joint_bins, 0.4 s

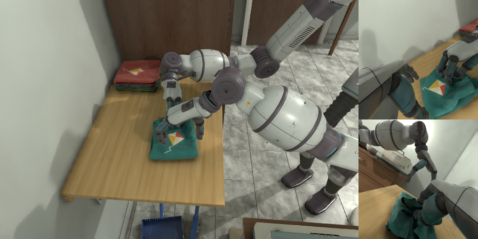R joints 44 20 12 83 83 -79 -69, 759 -289 826, 30 50 -81, 42 70 58, 0, tips 22 50 151, 30 70 154, 6 68 153. L joints 70 5 -49 89 19 -77 27, 794 -174 890, 8 -3 -100, -90 43 -9, 96, tips 21 0 153, 30 -116 155, 6 -116 154. Torso joints 463. Base. Camera 1006 279 1491, -29 -63 -72, -87 49 -7

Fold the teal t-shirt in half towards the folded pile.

128 128 128 128 128 128 128 0 128 128 128 128 128 128 128 128 128 134 117 126 94 143 139 108 206 128 128 128 128 128 128 128 128 128 128 128 128 128
